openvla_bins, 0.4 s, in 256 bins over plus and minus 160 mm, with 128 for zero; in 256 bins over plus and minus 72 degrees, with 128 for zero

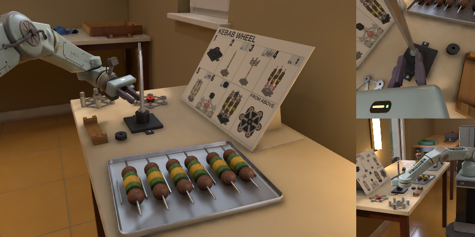R -143 -59 860, 77 55 -31, -55 34 -76, 22. Base. Camera 390, 1 -91 -42

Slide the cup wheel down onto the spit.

81 107 156 129 92 132 156 128 128 128
